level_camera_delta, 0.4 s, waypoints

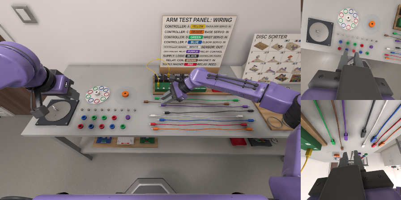R 72 521 410, -67 75 -2, 16 12 -98, 21. L -291 350 296, 0 93 37, 100 0 0, 21. Head 0 52. Camera 595, 0 78 62, 100 0 0

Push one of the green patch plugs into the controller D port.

R505517567485518517500 L500500500
